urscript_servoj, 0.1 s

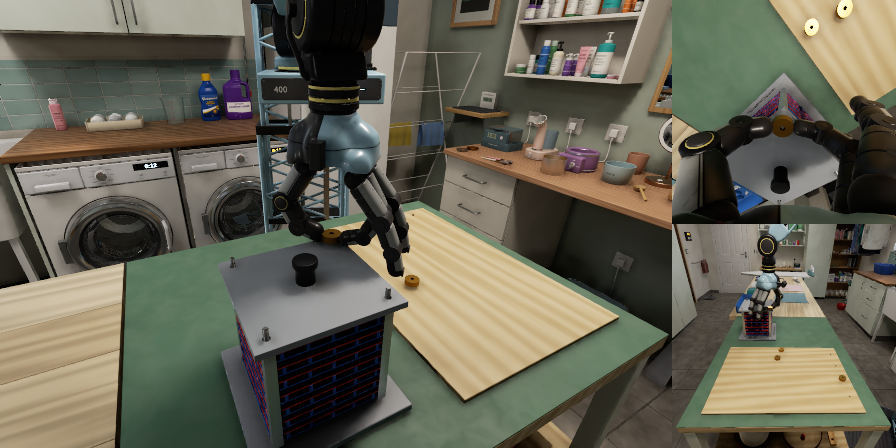R joints 9 48 18 94 -21 42 -49, 778 47 174, -1 0 -100, 38 93 0, 24, tips 0 -26 158, 30 94 176, 0 21 160, -30 95 176. Torso joints 702. Base. Camera 1213 17 413, -89 7 -44, 7 100 1
servoj([0.1577, 0.8341, 0.3211, 1.6346, -0.3591, 0.7369, -0.8465])
rq_move(216)
set_thumb([0.000, -0.026, 0.158])
set_index([0.030, 0.094, 0.176])
set_middle([0.000, 0.021, 0.160])
set_ring([-0.030, 0.095, 0.176])
set_torso([0.702])
set_base([0.000, 0.000, 0.0000])

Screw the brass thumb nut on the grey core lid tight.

servoj([0.2026, 0.8459, 0.3860, 1.6349, -0.4250, 0.7526, -1.0578])
rq_move(213)
set_ring([-0.030, 0.094, 0.176])
set_base([0.000, 0.000, 0.0004])
